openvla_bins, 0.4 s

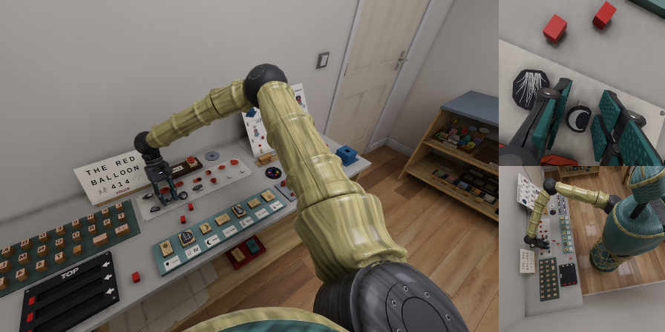R -326 127 864, 19 91 36, -77 37 -52, 34. Base. Head -40 40. Camera 684, 0 -76 -65

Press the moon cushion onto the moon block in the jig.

128 129 128 128 128 128 40 128 128 128 128 128
